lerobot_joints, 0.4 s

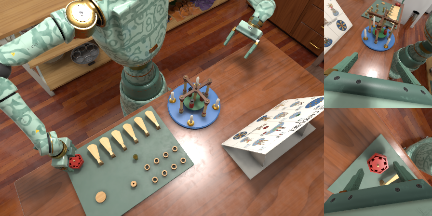R joints 63 102 -104 96 -100 51 -66, 216 -610 837, 0 0 -100, -70 71 0, 84. L joints 49 59 -53 87 -86 86 71, 454 255 945, -6 -77 -63, -100 9 0, 110. Torso joints 360. Base. Camera 716 -517 1765, -35 33 -88, 75 66 -5
{"right_j1.pos": 63.5, "right_j2.pos": 101.6, "right_j3.pos": -104.3, "right_j4.pos": 95.5, "right_j5.pos": -100.1, "right_j6.pos": 50.9, "right_j7.pos": -66.4, "right_grip.pos": 77, "left_j1.pos": 48.8, "left_j2.pos": 59.0, "left_j3.pos": -53.2, "left_j4.pos": 87.3, "left_j5.pos": -86.2, "left_j6.pos": 86.3, "left_j7.pos": 70.5, "left_grip.pos": 100, "t1.pos": 360.3, "forward.pos": 0.0, "left.pos": 0.0, "turn_left.pos": 0.0}

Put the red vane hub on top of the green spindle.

{"right_j1.pos": 61.8, "right_j2.pos": 97.2, "right_j3.pos": -107.9, "right_j4.pos": 91.6, "right_j5.pos": -97.0, "right_j6.pos": 44.6, "right_j7.pos": -64.8, "right_grip.pos": 77, "left_j1.pos": 48.8, "left_j2.pos": 59.0, "left_j3.pos": -53.2, "left_j4.pos": 87.3, "left_j5.pos": -86.2, "left_j6.pos": 86.3, "left_j7.pos": 70.5, "left_grip.pos": 100, "t1.pos": 360.2, "forward.pos": 0.0, "left.pos": 0.0, "turn_left.pos": 0.0}
